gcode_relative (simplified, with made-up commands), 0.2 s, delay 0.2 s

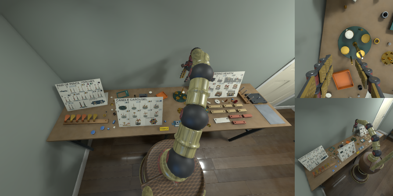R 644 -486 247, 3 6 -100, -100 7 -2, 53. Base. Camera 47 156 938, 57 -22 -79, -36 -93 0

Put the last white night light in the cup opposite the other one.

G91 G1 X24.9 Y45.8 Z-19.5 A-0.7 B-0.3 C11.1 S56.4
